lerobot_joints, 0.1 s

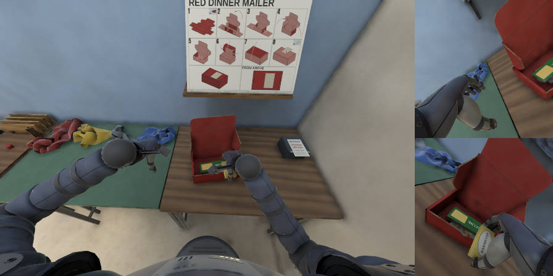R joints 9 13 -32 127 0 -94 26, 434 -84 991, 0 0 -100, 99 16 0, 75, tips 15 2 124, 21 91 125, 4 92 125, -13 92 121, -28 88 109. L joints 30 53 -40 139 30 -95 62, 428 212 1068, 0 0 -100, -100 -6 0, 73, tips 15 -3 125, 21 -91 126, 4 -90 125, -12 -91 122, -28 -91 109. Torso joints 835. Base. Head 1 49. Camera 128 1 1544, 66 1 -75, 1 -100 0
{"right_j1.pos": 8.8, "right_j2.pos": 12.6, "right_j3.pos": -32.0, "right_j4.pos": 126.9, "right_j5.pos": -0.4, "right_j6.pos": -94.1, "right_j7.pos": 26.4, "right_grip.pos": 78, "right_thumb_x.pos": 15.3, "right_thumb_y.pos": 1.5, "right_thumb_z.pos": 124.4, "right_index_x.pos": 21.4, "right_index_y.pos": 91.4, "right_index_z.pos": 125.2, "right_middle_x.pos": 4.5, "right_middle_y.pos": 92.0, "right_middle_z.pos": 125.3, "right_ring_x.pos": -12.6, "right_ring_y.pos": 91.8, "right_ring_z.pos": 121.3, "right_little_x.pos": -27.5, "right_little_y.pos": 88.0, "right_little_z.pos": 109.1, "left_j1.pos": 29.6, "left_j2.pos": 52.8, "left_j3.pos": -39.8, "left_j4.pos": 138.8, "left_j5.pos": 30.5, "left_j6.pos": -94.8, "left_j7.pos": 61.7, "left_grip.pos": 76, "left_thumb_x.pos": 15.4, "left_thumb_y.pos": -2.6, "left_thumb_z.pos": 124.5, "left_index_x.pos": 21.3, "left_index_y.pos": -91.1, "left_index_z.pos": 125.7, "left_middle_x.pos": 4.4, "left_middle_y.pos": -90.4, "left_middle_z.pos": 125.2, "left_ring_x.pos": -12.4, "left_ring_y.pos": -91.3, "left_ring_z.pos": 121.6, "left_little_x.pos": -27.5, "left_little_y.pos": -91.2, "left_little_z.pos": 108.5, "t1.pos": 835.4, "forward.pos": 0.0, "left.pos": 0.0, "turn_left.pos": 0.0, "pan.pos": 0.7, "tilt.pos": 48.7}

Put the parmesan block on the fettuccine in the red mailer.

{"right_j1.pos": 17.2, "right_j2.pos": 12.0, "right_j3.pos": -39.6, "right_j4.pos": 119.6, "right_j5.pos": 0.9, "right_j6.pos": -93.5, "right_j7.pos": 33.7, "right_grip.pos": 63, "right_thumb_x.pos": 15.5, "right_thumb_y.pos": 19.5, "right_thumb_z.pos": 124.3, "right_index_x.pos": 21.2, "right_index_y.pos": 81.7, "right_index_z.pos": 125.5, "right_middle_x.pos": 3.9, "right_middle_y.pos": 87.1, "right_middle_z.pos": 125.2, "right_ring_x.pos": -12.5, "right_ring_y.pos": 88.6, "right_ring_z.pos": 121.4, "right_little_x.pos": -27.5, "right_little_y.pos": 88.0, "right_little_z.pos": 109.1, "left_j1.pos": 29.6, "left_j2.pos": 52.7, "left_j3.pos": -39.8, "left_j4.pos": 138.7, "left_j5.pos": 30.5, "left_j6.pos": -94.8, "left_j7.pos": 61.7, "left_grip.pos": 75, "left_thumb_x.pos": 15.4, "left_thumb_y.pos": -2.7, "left_thumb_z.pos": 124.5, "left_index_x.pos": 21.2, "left_index_y.pos": -91.0, "left_index_z.pos": 125.7, "left_middle_x.pos": 4.5, "left_middle_y.pos": -90.5, "left_middle_z.pos": 125.1, "left_ring_x.pos": -12.3, "left_ring_y.pos": -91.3, "left_ring_z.pos": 121.9, "left_little_x.pos": -27.7, "left_little_y.pos": -91.9, "left_little_z.pos": 108.0, "t1.pos": 835.3, "forward.pos": 0.0, "left.pos": 0.0, "turn_left.pos": 0.0, "pan.pos": 0.5, "tilt.pos": 48.7}
